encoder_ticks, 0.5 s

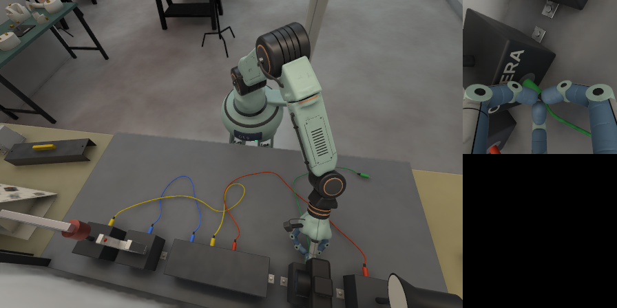R joints -32 31 99 97 -28 107, 579 262 40, 67 -5 -74, -74 6 -67, 7, tips 0 -12 130, 10 5 131, -11 5 131. Torso joints 205. Base. Camera 682 115 753, -51 -18 -84, -18 98 -9
1682,2401,3174,3148,1733,3267,7,0,-12,130,10,5,131,-11,5,131,205,0,0,2048

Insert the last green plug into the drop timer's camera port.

1680,2398,3177,3149,1732,3267,31,0,-24,133,20,11,132,-20,12,132,205,0,0,2048
